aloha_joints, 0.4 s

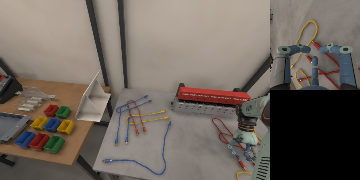R joints 30 49 83 -20 75 -28, 337 -318 910, -62 -8 -78, 77 10 -62, 28, tips 0 -22 133, 19 11 133, -19 11 132. Torso joints 301. Base. Camera 54 222 1561, 75 11 -66, 14 -99 0
[0.529, 0.860, 1.444, -0.356, 1.315, -0.481, 0.20, 0.000, -0.022, 0.133, 0.019, 0.011, 0.133, -0.019, 0.011, 0.132, 0.301, 0.000, 0.000, 0.000]

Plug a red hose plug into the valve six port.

[0.536, 0.886, 1.530, -0.404, 1.194, -0.474, 0.20, 0.000, -0.022, 0.132, 0.019, 0.011, 0.133, -0.019, 0.011, 0.133, 0.301, 0.000, 0.000, 0.000]
